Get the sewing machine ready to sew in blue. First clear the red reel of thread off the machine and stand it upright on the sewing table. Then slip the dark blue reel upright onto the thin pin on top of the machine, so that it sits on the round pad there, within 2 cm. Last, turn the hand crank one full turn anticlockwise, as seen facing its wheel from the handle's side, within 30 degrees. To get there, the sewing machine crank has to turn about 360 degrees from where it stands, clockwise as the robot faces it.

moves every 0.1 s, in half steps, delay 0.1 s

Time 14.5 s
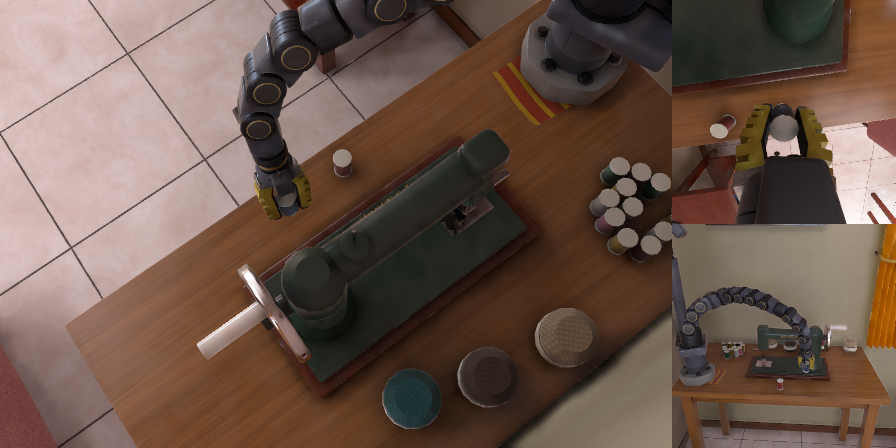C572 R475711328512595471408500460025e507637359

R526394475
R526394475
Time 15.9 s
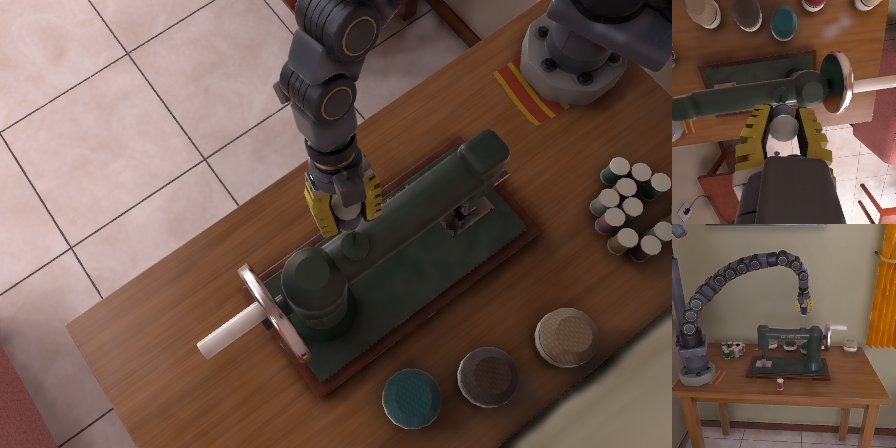C572 R497658304512595472408500460025e527603350

R501506498
R500504500
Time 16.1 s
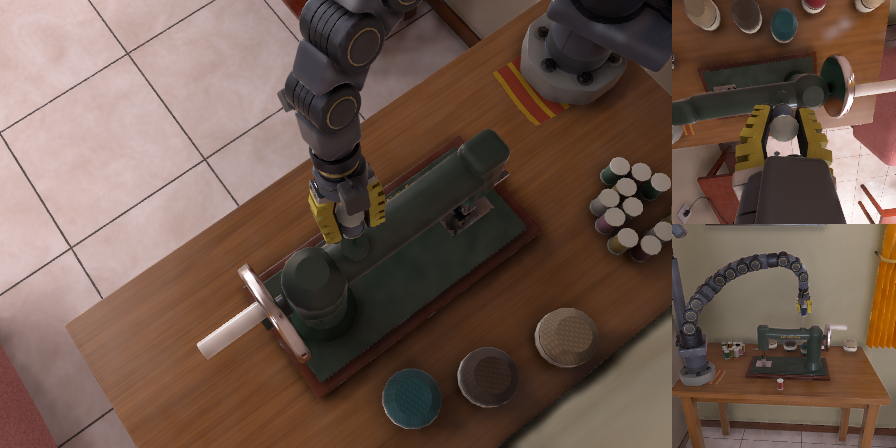C572 R498659303512595472408500460025e527604349

hold
hold
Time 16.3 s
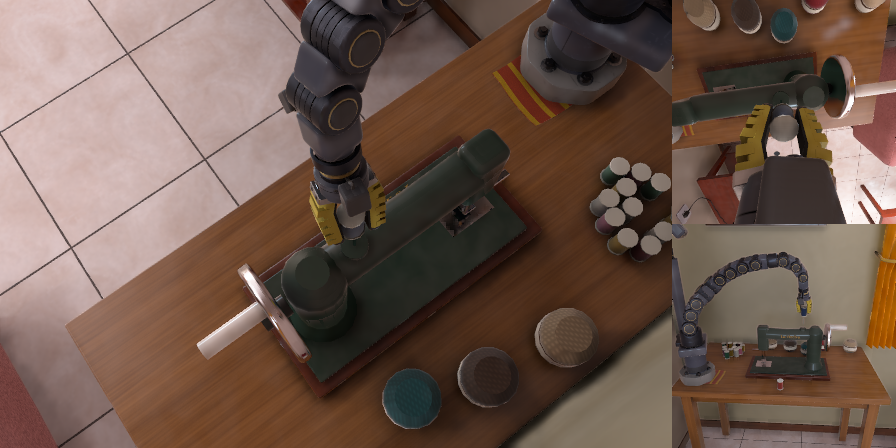C572 R498659303512595472408500460025e527604350

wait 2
R503504500
R504508498
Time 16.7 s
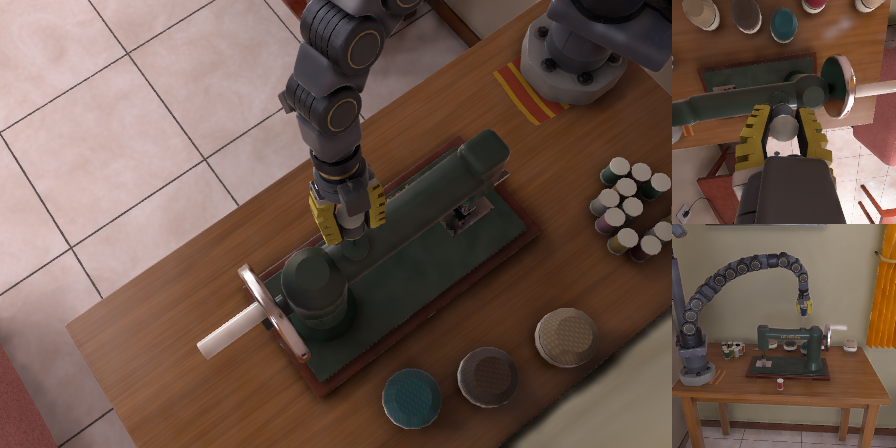C572 R498659303512595472408500460025e527604350

R503510500
R500512500
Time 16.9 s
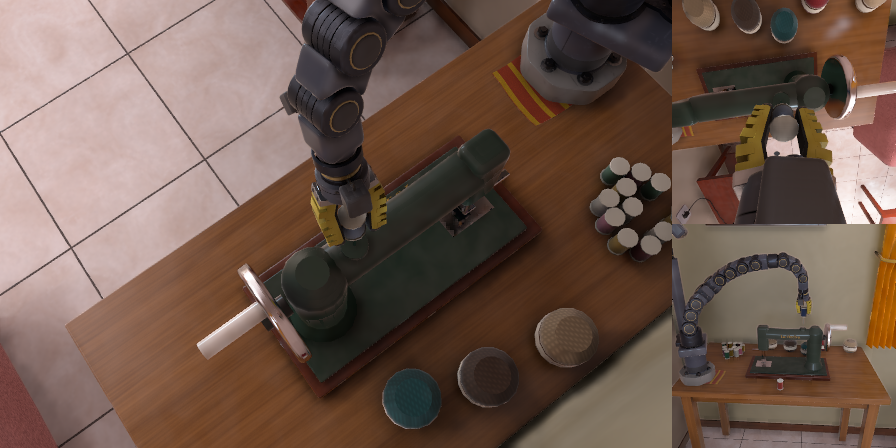C572 R498660303512595472408500460025e527604350

R500512500
R500512500
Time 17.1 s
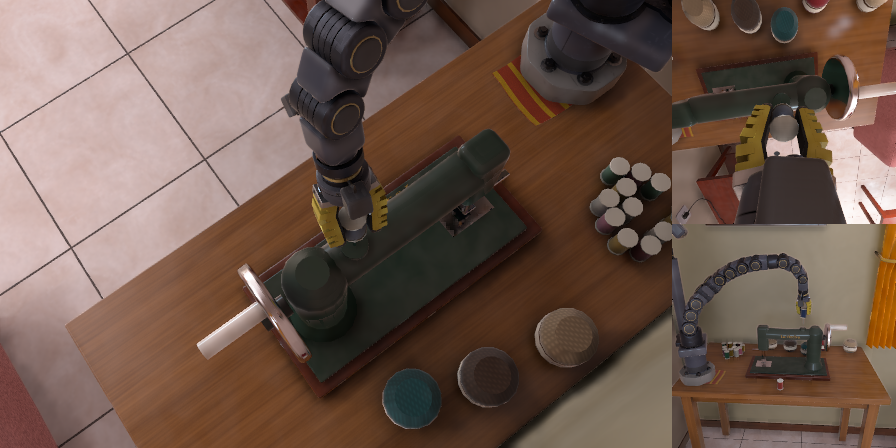C572 R498661303512595472408500460025e527604350

R500512500
R500512500
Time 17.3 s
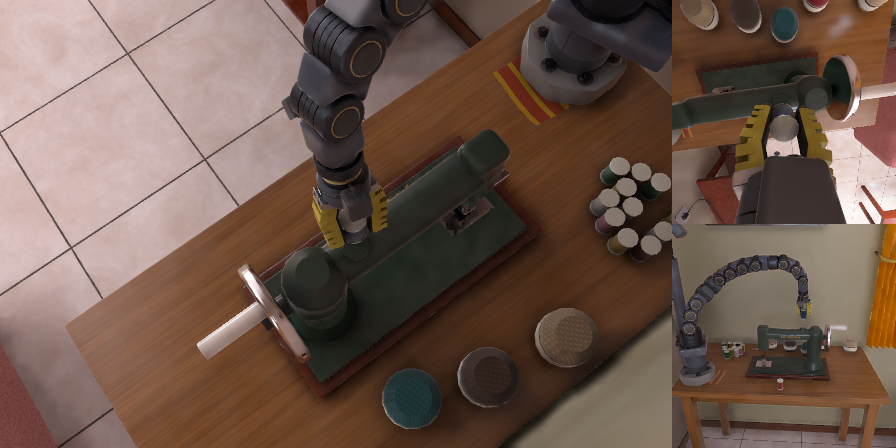C572 R498663303512595472408500460025e527605350

R500512500
R500512500
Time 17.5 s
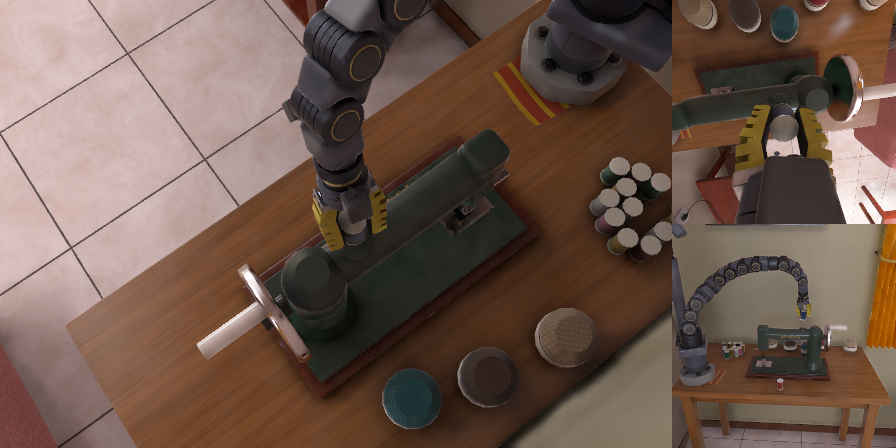C572 R498664303512595472408500460025e526605350

R500512500
R500510500
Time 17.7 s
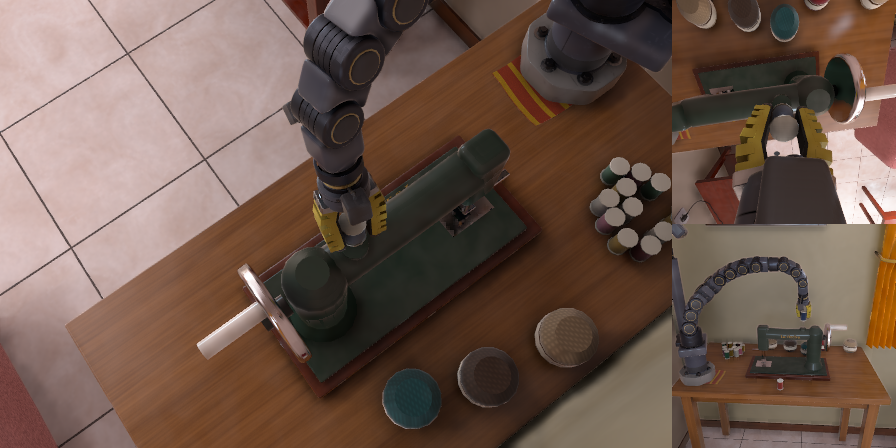C572 R498665303512595472408500460025e526606350

R500510500
R500512500
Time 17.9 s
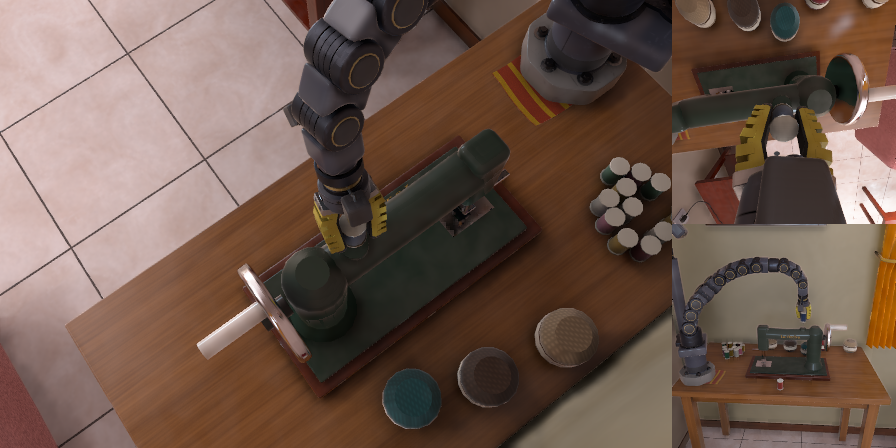C572 R498667303512595472408500460025e526606349

R498512499
R498512499
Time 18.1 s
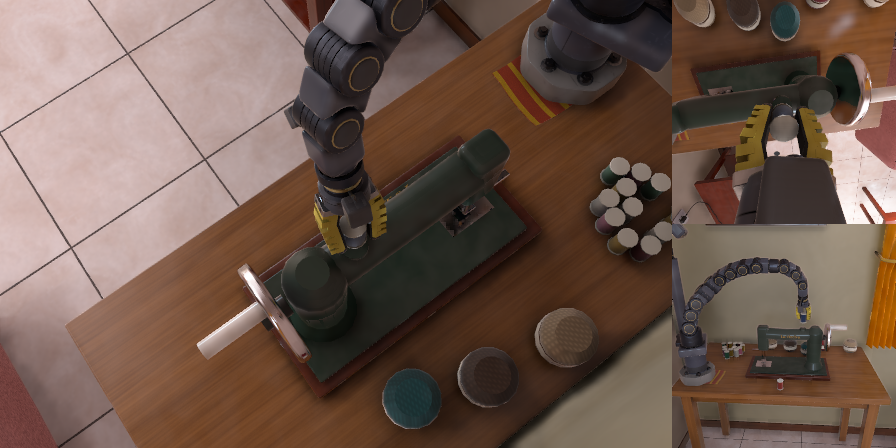C572 R498668303512595472408500460025e526607350

R500512500
R500512500
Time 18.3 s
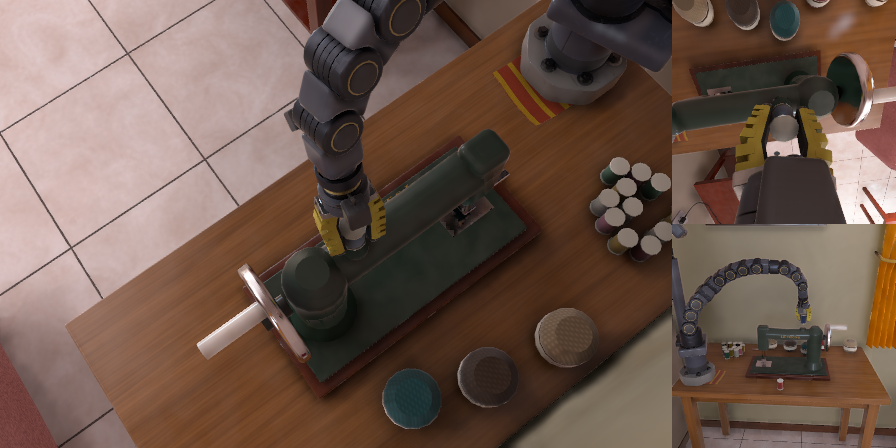C572 R498669303512595472408500460025e525607349

R500512500
R500512500
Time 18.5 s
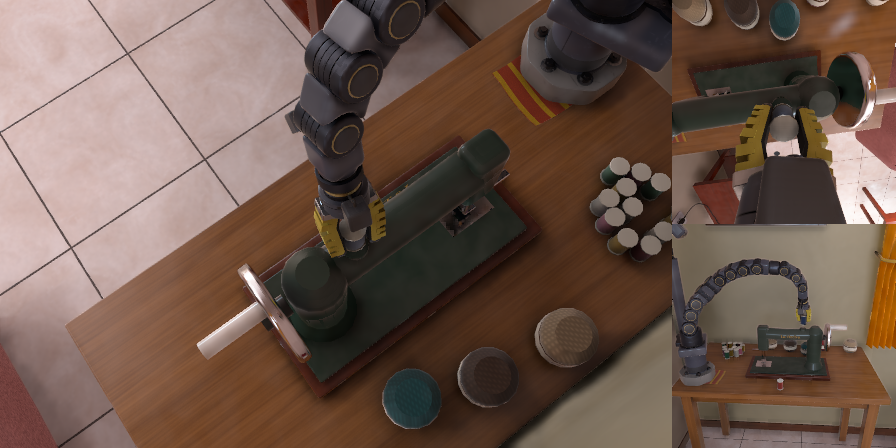C572 R498670303512595472408500461025e525608349

R499512502
R500512500
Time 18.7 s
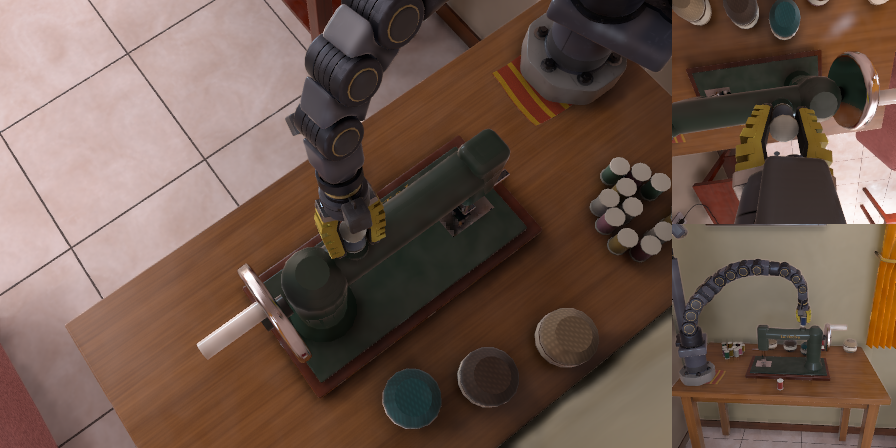C572 R498671303512595472408500460025e525608349

R500512500
R500512500
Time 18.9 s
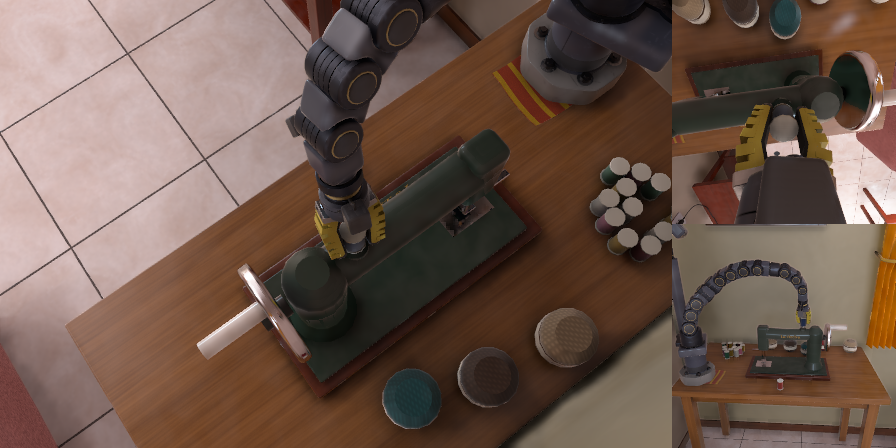C572 R498673303512595472408500460025e525609349

R500512500
R498508499
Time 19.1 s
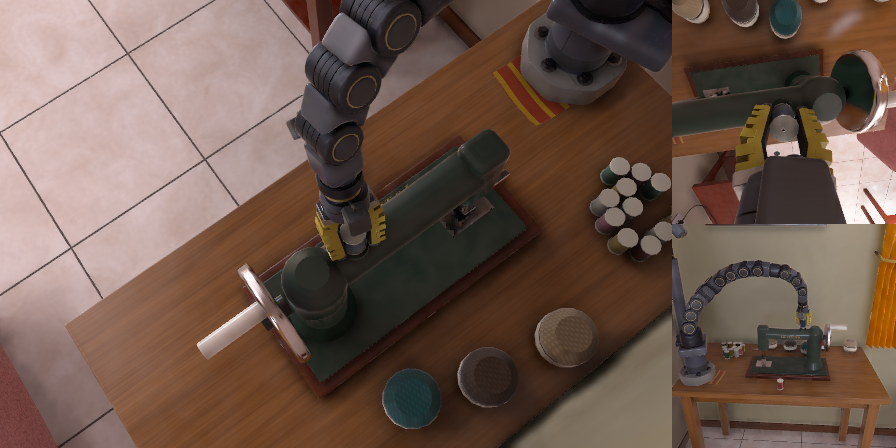C572 R498674303512595472408500460025e525610349

hold
hold
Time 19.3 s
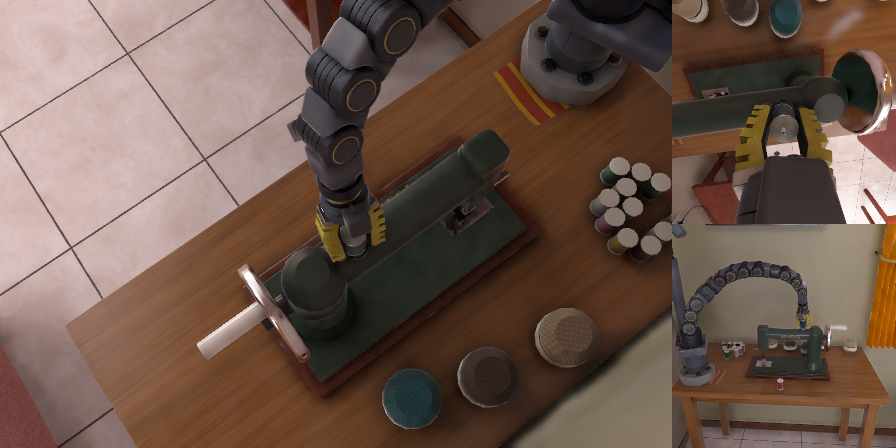C572 R498675303512595472408500460025e524610349

R500500500500500500525
hold
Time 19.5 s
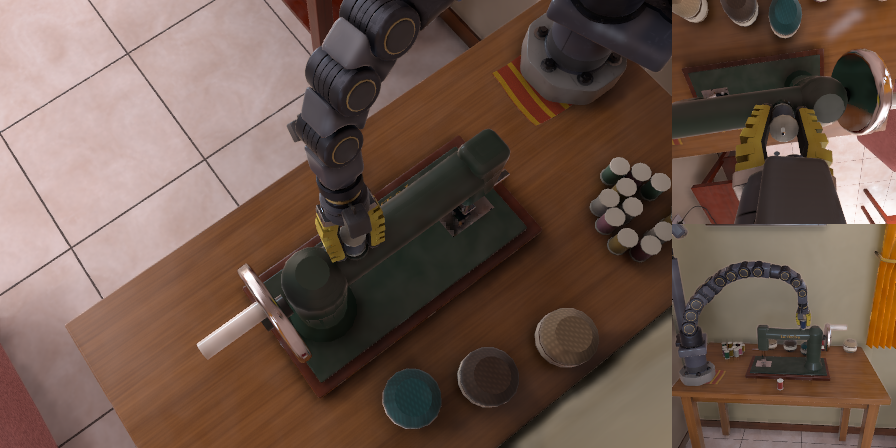C572 R498675303512595472408500460025e524610349

hold
hold
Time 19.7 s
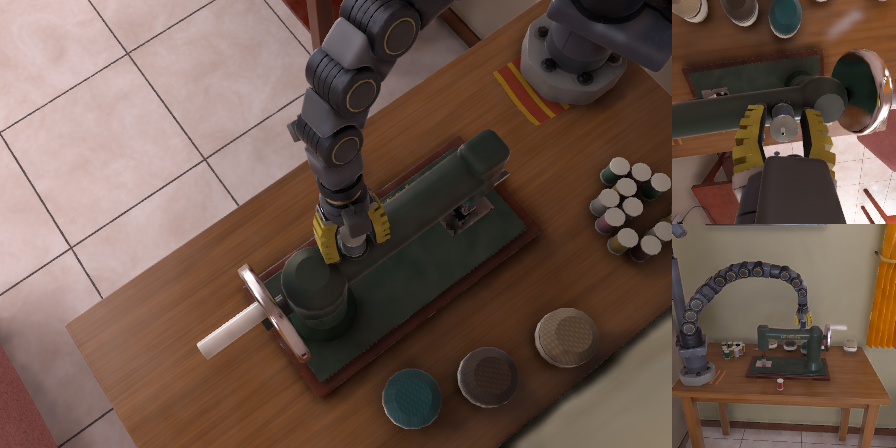C572 R498675303512595472408500460047e524610349

R500498500
R500490500500500503500
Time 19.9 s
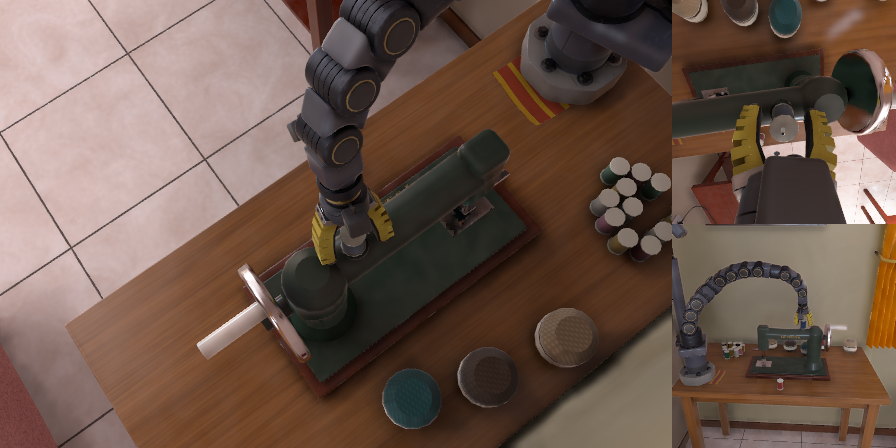C572 R498675303512595472408500460048e524610349

R500478500502498504500
R500462500504498508500
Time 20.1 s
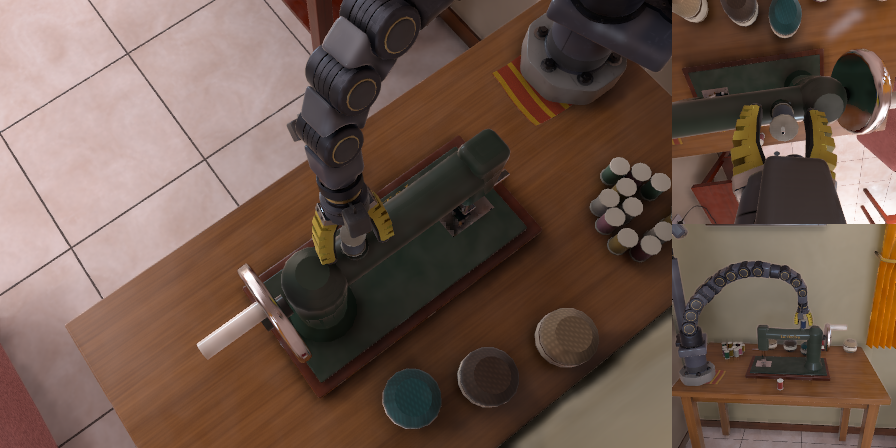C572 R498675303512595472408500460048e525609349

R498450496507496514488
R492456488507494519500
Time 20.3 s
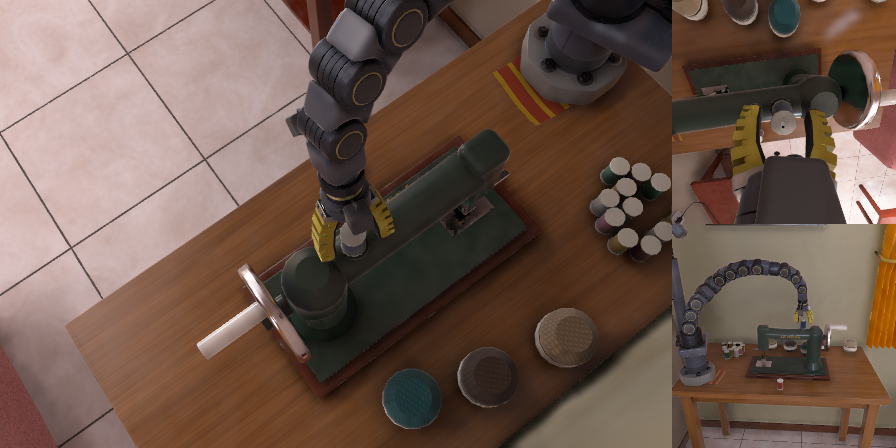C572 R498671303509596473409497460048e526607349

R485470474511492525500
R477488459512492529500
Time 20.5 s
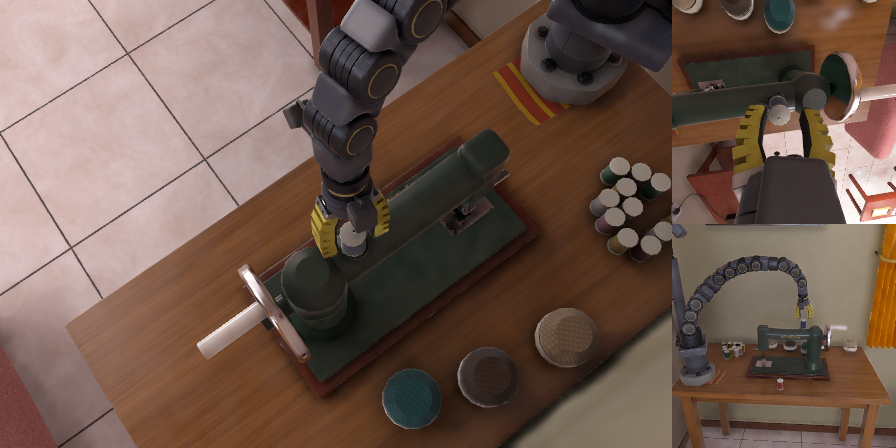C572 R497665302503597476410492457038e529604347

R470500449514492533500
R467506446516490534500
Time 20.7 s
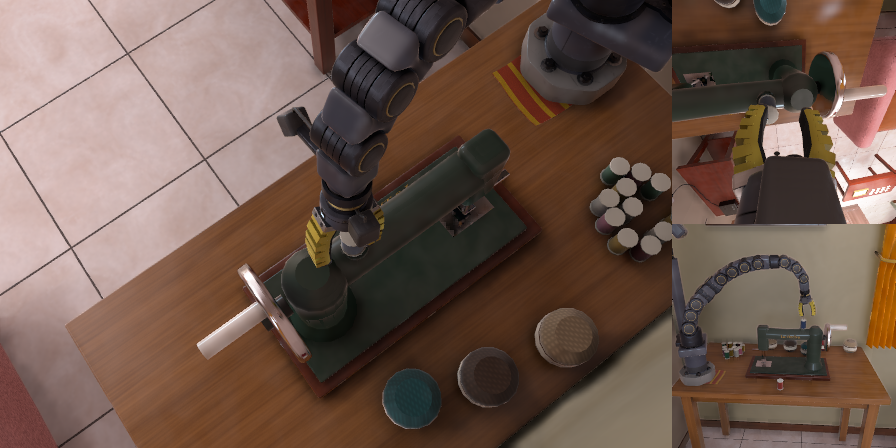C572 R495664298493598481412485454037e531605342

R467508443514490536500
R471514444513490534500
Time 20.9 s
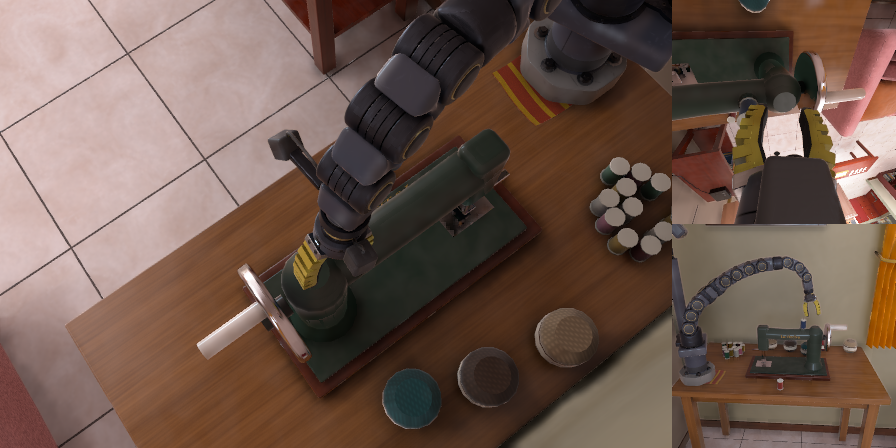C572 R491664292482597486417477450037e533609334

R478520445514490533500
R487530444513490534500
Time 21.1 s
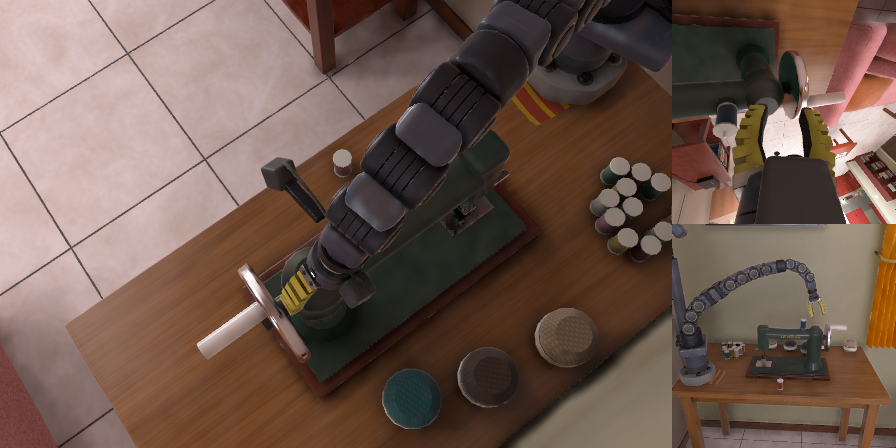C572 R488666286470595490422470445037e534614328

R497544445513490534500
R500546450514492533500
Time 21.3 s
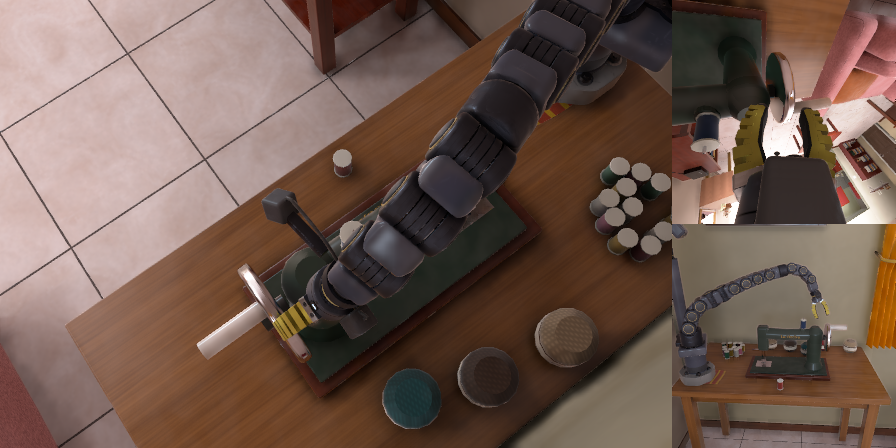C572 R486669280459591494428463441037e536621321

R501546459512492529500e530562455
R496546476508494522500
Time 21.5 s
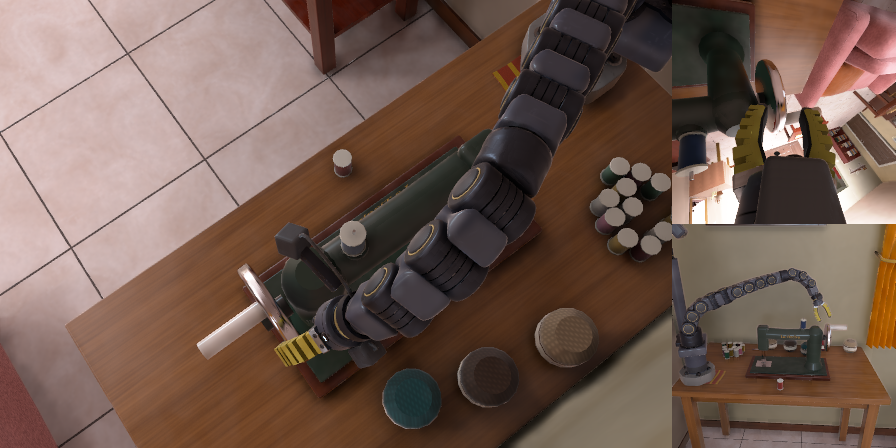C572 R486674275448585497435458436037e539628316

R491540495504496514500
R487538510
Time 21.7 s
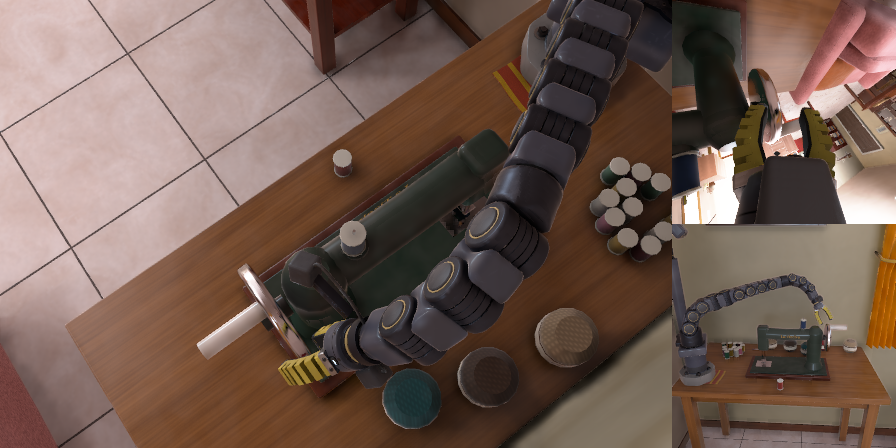C572 R486679272441581499441455433037e542633313

R487534515
R490524515
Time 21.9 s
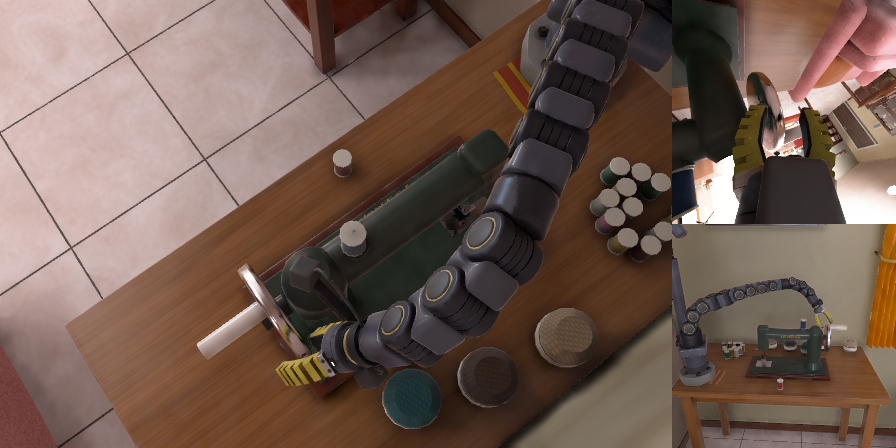C572 R484683272439579499442455432037e541635313

R492516509
hold
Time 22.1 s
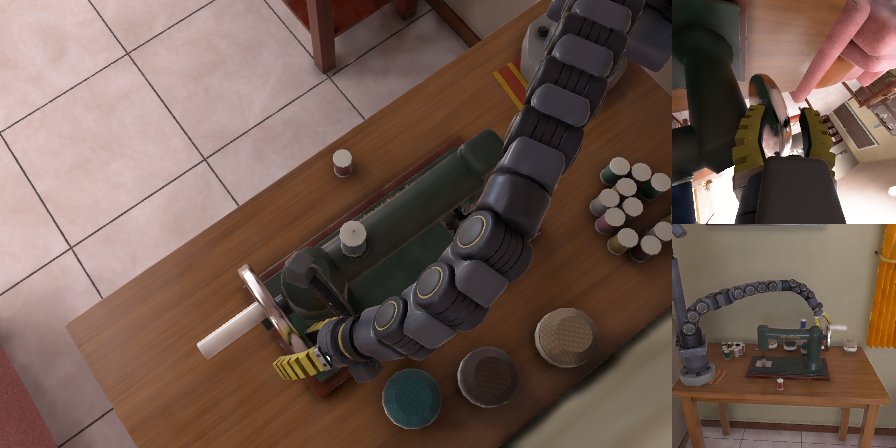C572 R483686274439579499442455432037e540635314

hold
R500500500500500500462
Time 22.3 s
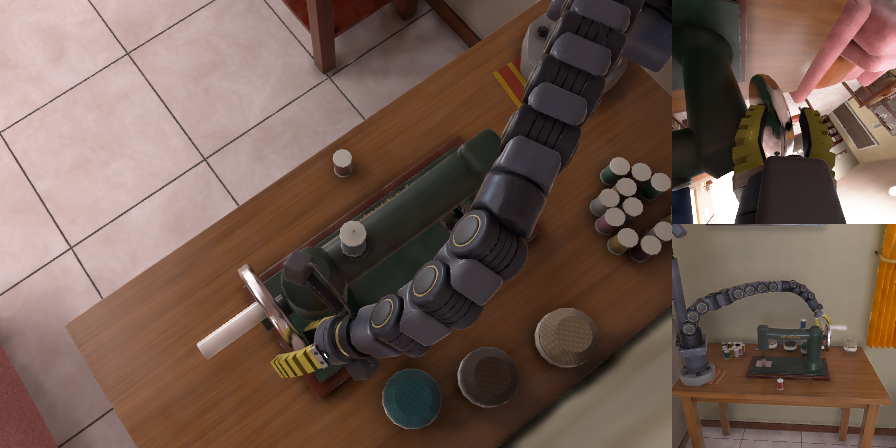C572 R483687275439579499442455432037e540635314

hold
hold
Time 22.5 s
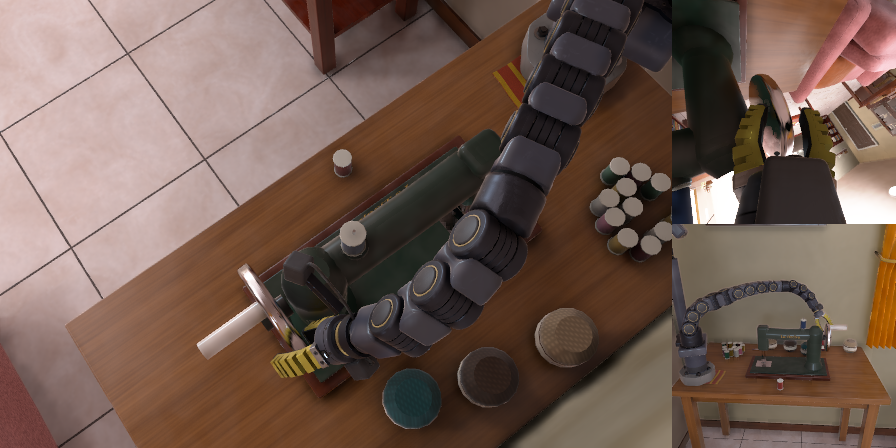C572 R483687275439579499442455432035e540635314

R497498497499500502500
hold
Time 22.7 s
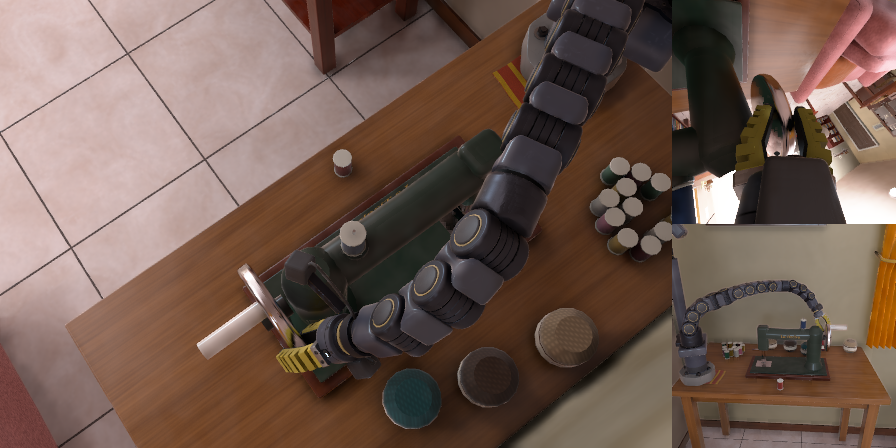C572 R483687275440580499442455432021e540635314

hold
hold
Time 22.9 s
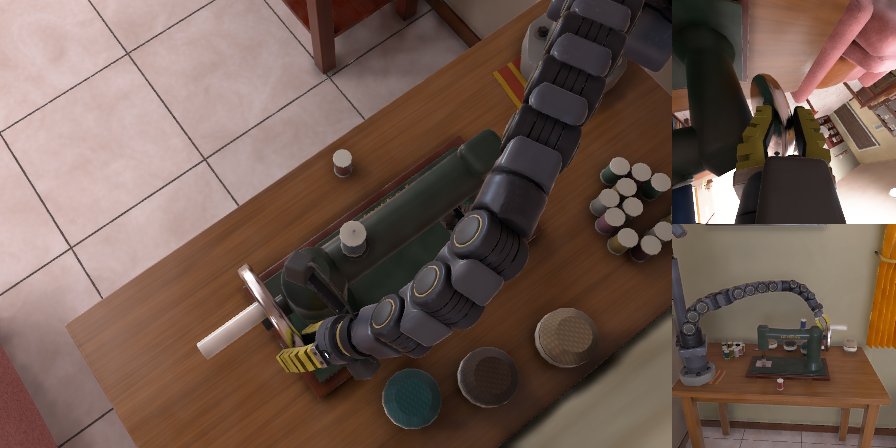C572 R483687275440580500442456432019e540635314

R493496502494500498500
R491490505490500494500
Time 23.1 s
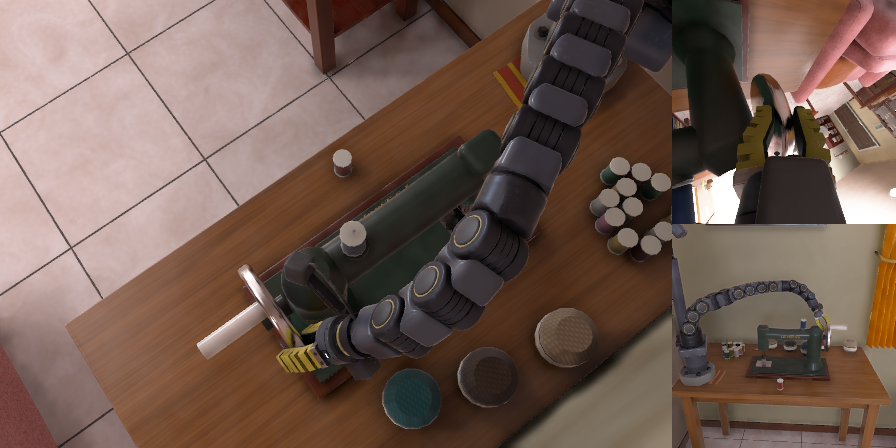C572 R483687275440580500442456432019e540635314

R484480513483502489500
R479470522477502484500
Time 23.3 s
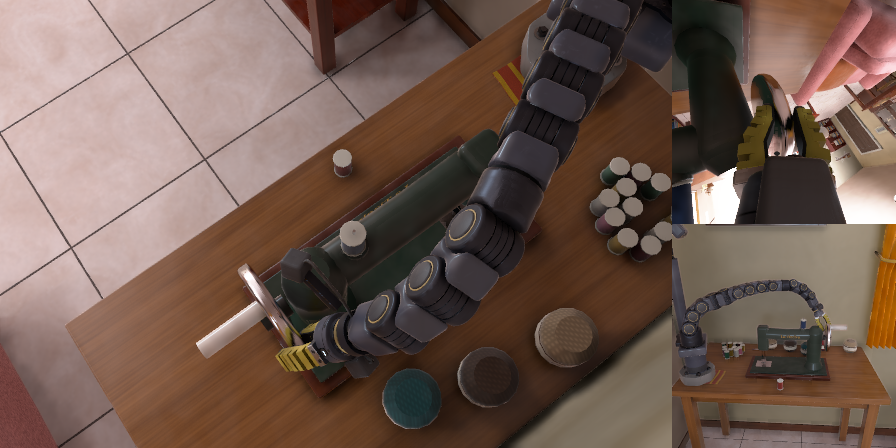C572 R483686275443582497440456433019e539633315

R473468529473502480500
R469472534471500478500
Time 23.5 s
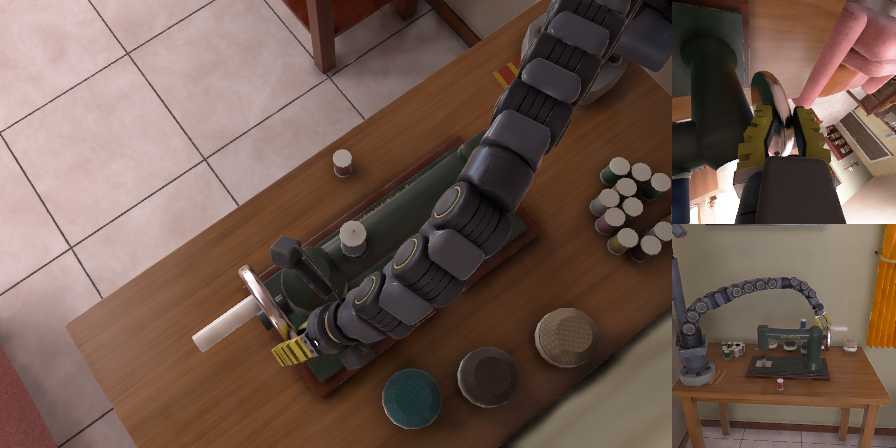C572 R482683277448585491437455437019e536629319

R464480537471500478500
R461486540474502478500
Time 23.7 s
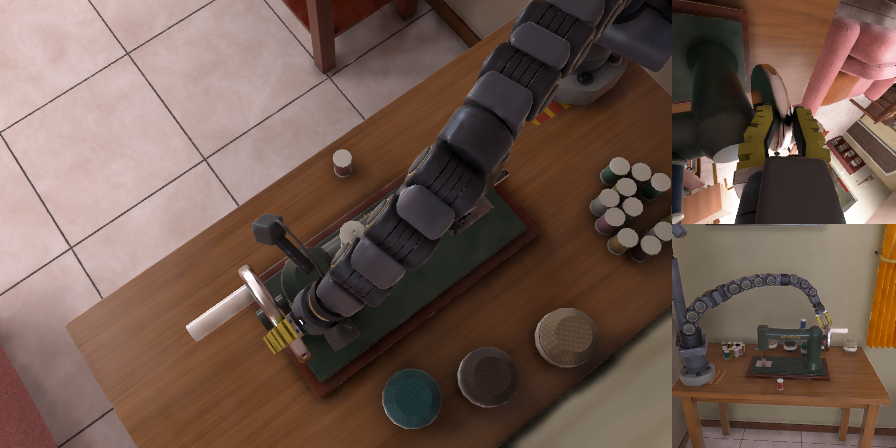C572 R480680280456588482432455442017e532624325

R461496540474500478500
R462504539472500477500
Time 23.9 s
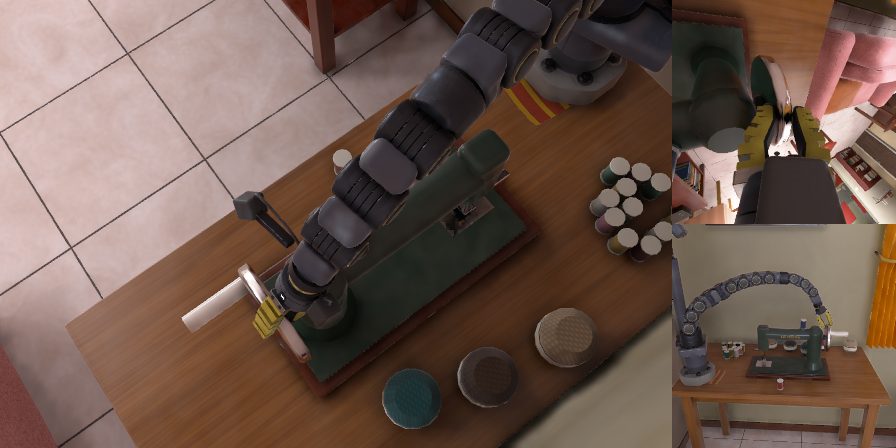C572 R477678283464590473428456447017e528621331

R461512540471500478500
R464520537471500478500
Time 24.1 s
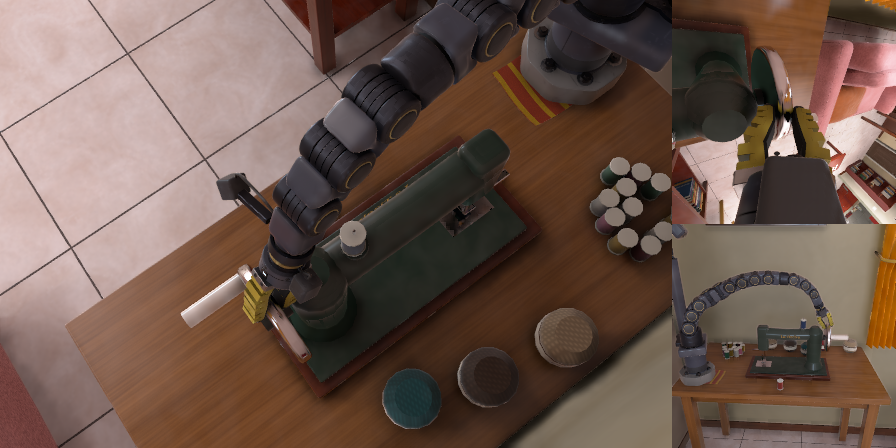C572 R474677287473589464424457451016e523620337

R466528534474500478500
R469534531474498478500
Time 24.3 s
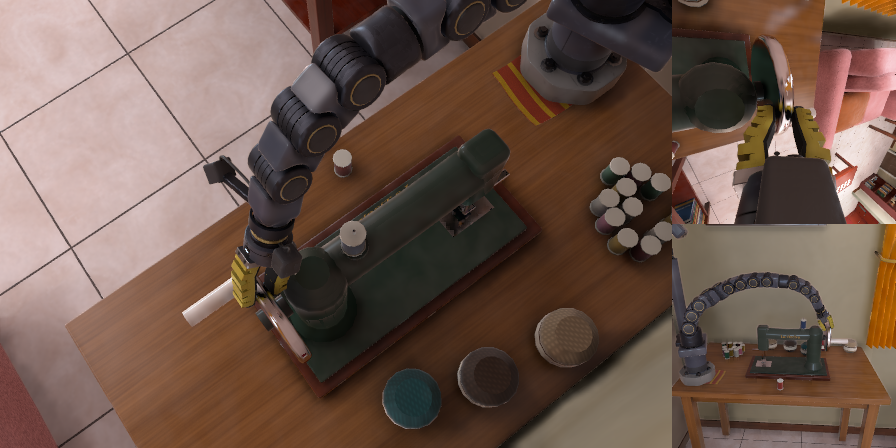C572 R471678291481587455420459456016e518622343

R473540527474498478500
R476544522473498480500
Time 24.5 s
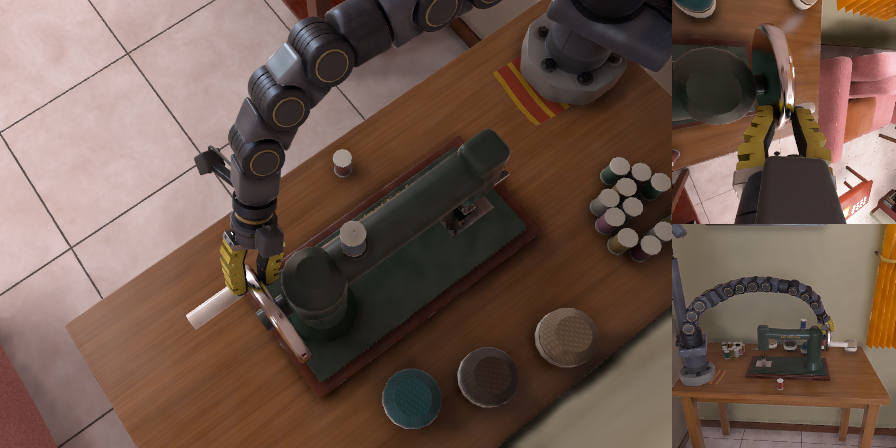C572 R468681295489584446416463460016e513626347

R483548514473498480500
R487550510471496478500
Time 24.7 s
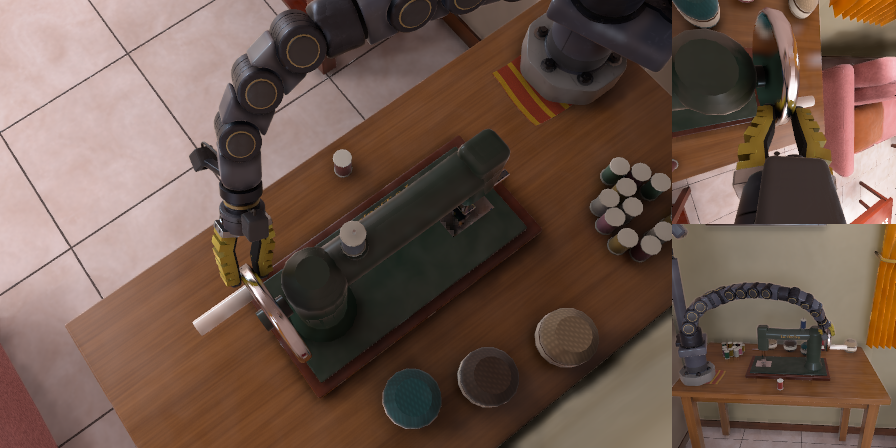C572 R466684298496579438413467463017e509632351

R492550504471496478500
R497550497473496480500
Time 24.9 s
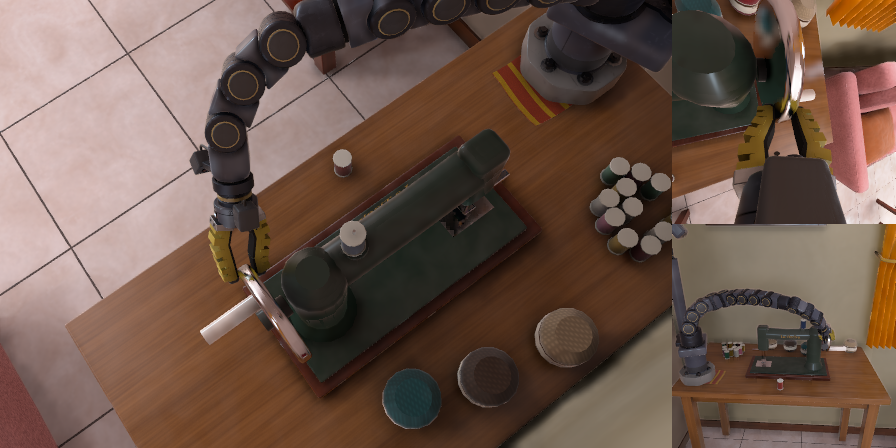C572 R465689300503572430411471465017e505640354

R502550491473496480500
R505544488474496481500
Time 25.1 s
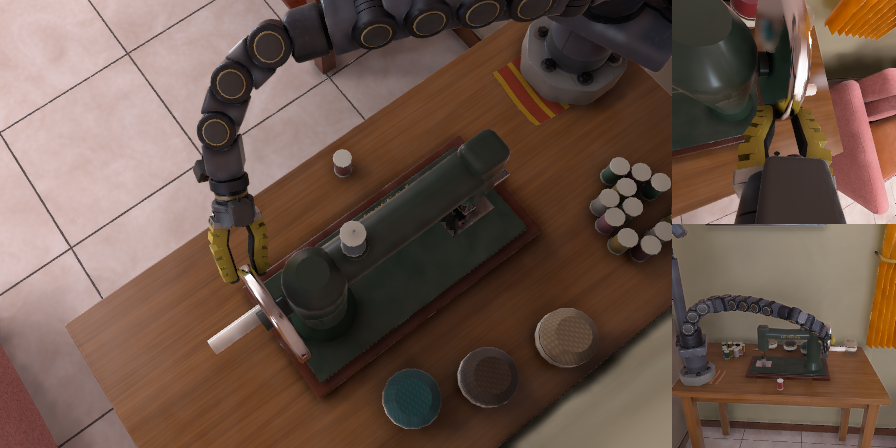C572 R464694300510564424409475468017e502648357

R506534487480496486500
R507522488488498493500
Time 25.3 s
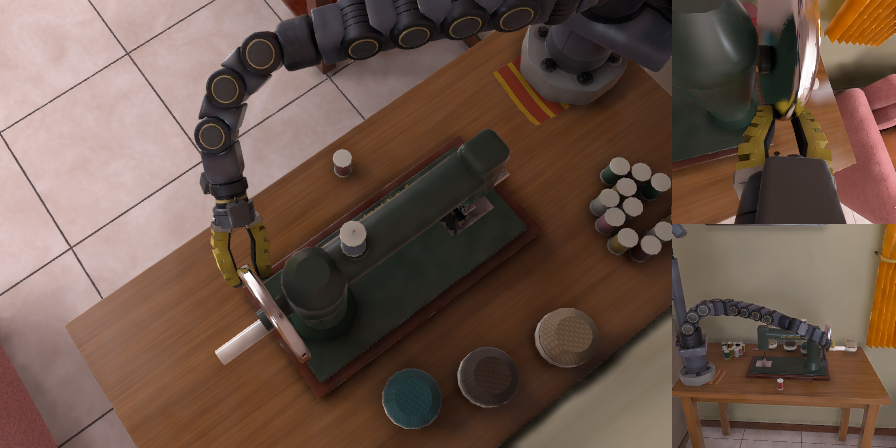C572 R464698300515555418407480469017e499656359

R505512491494498498500
R504506493
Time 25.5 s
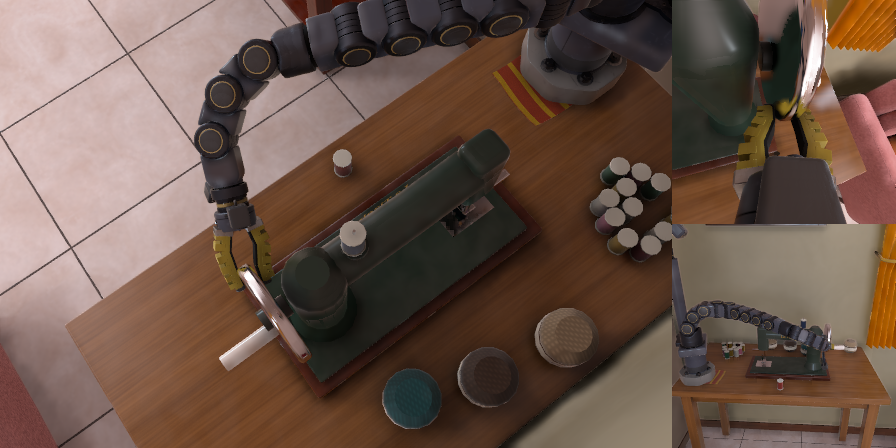C572 R464701299518550416407482469017e498660359

hold
hold
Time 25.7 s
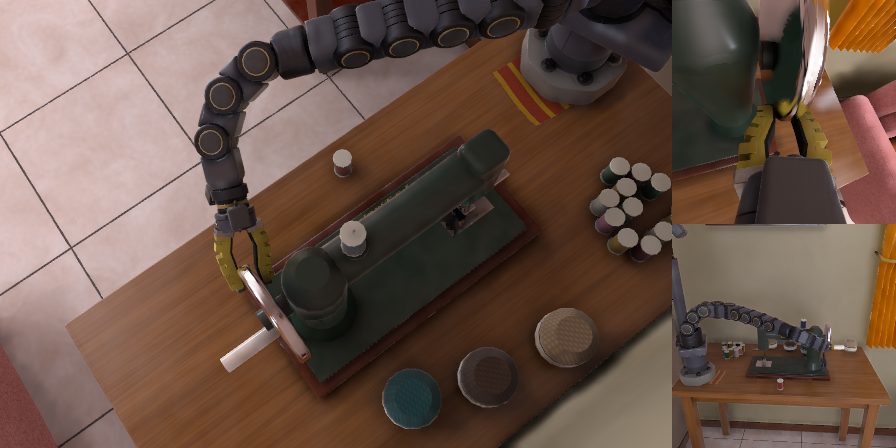C572 R464701299519550415407482469017e497661360

R500500500500500500500
hold
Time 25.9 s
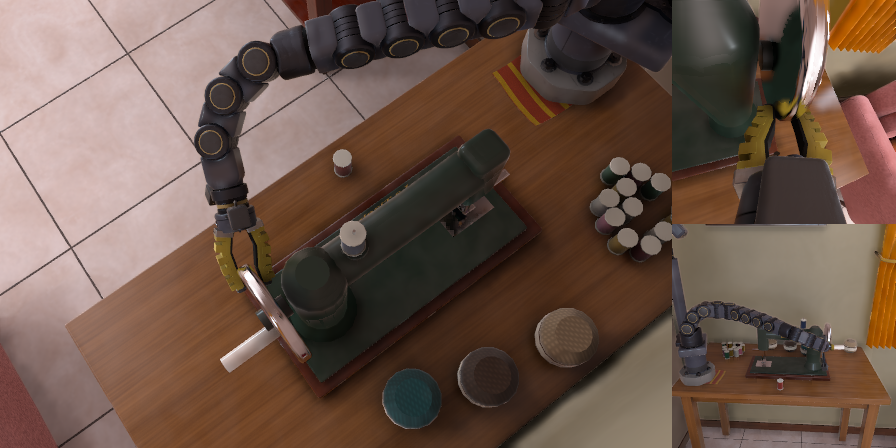C572 R464701299519550415407482469016e497661360

hold
hold
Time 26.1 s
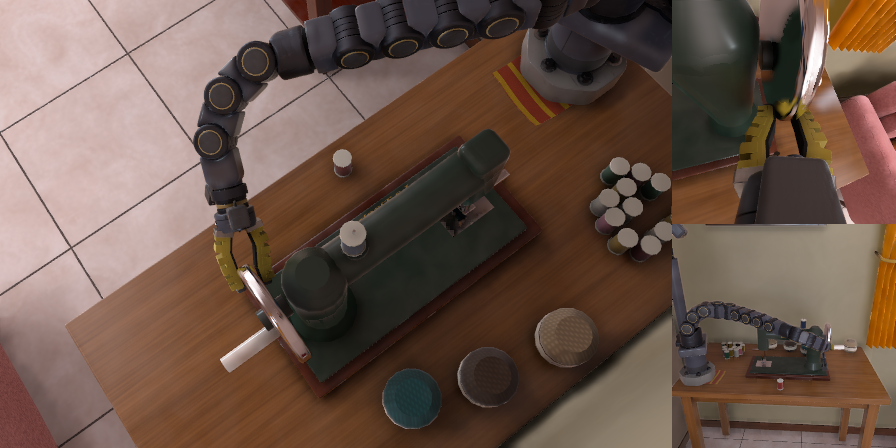C572 R464701299519550415407482468016e497661360

R500500500500500500526
hold
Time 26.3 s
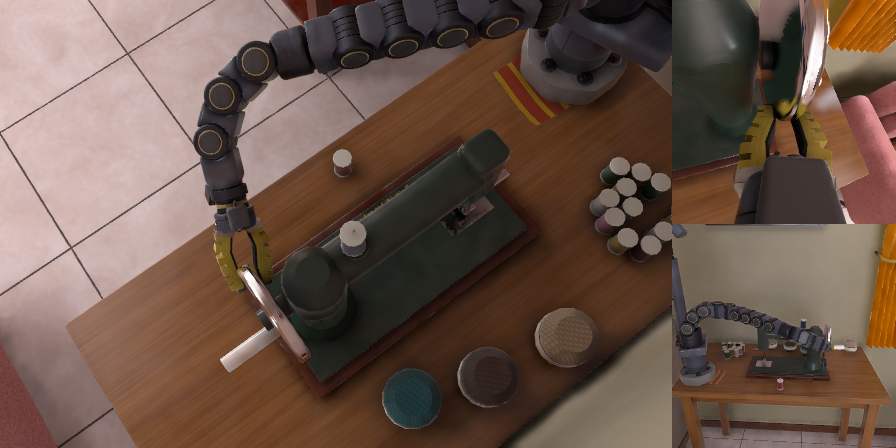C572 R464701299519550415407483468017e497661360

hold
hold
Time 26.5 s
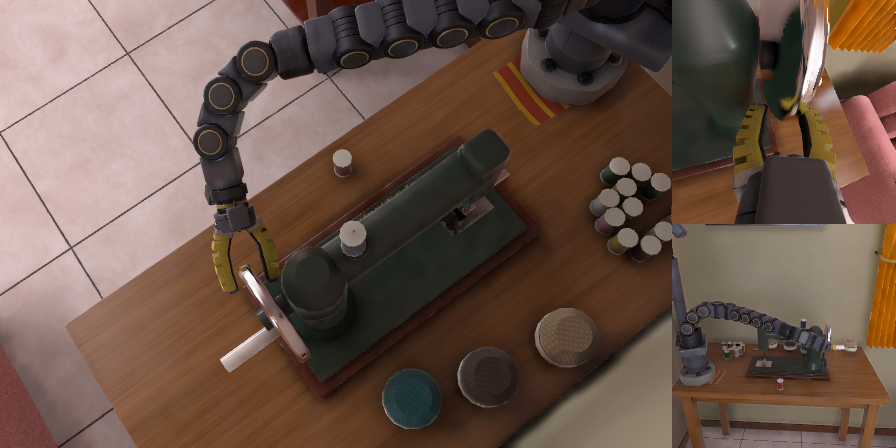C572 R464701299519550416407483468037e497661360

R500500500500502503500
R497496503505502507500
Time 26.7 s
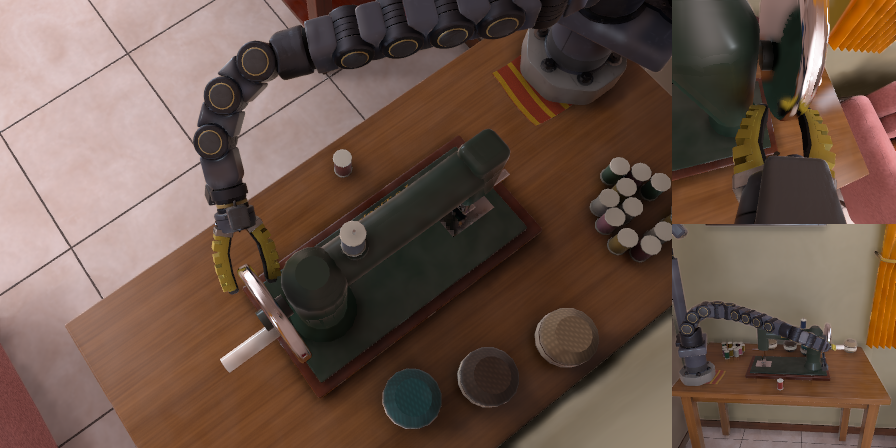C572 R464701299519550415407482469036e497661360

R492486509511502512500
R485470518517502517500
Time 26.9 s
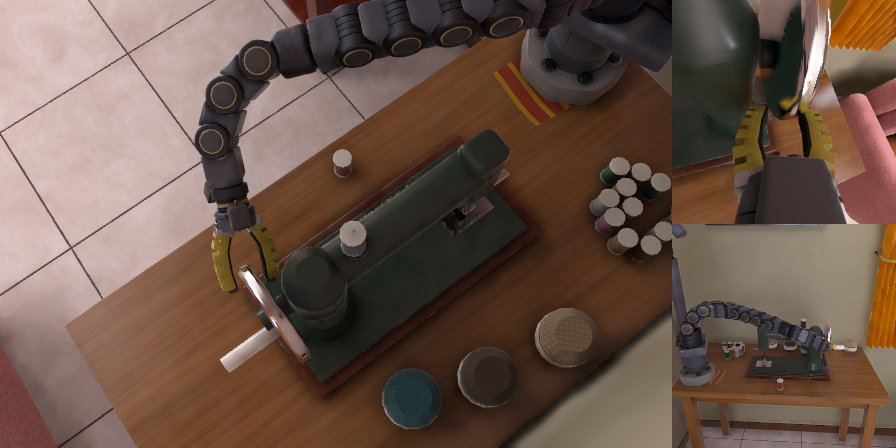C572 R464700300517553417407480469036e498660359

R481456523523502522500
R486446520529504524500
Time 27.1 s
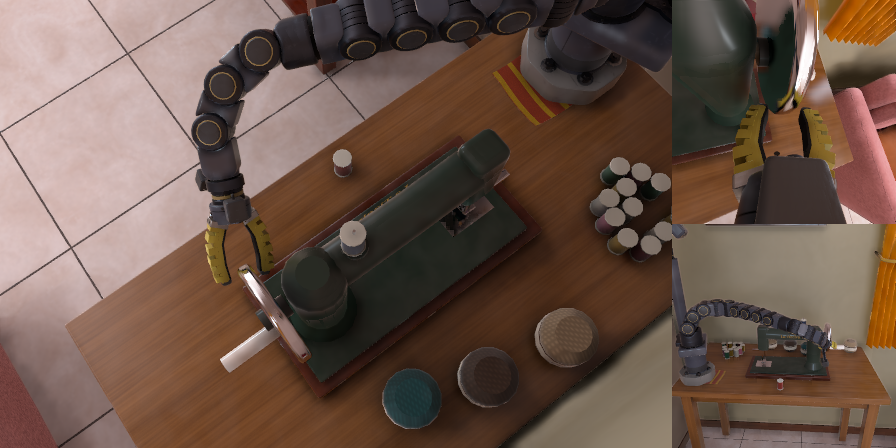C572 R462697302512559420408476468036e499655359

R495440509529504524500
R505438494529504524500e541426469
